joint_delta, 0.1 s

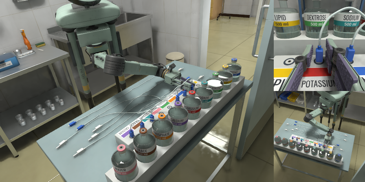R joints 0 106 -113 129 9 -98 -61, 643 407 79, 91 40 -8, 40 -92 0, 26. Torso joints 584. Base. Camera 1464 -99 666, -82 21 -53, 31 94 -12

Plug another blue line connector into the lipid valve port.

R500500501510501491500500
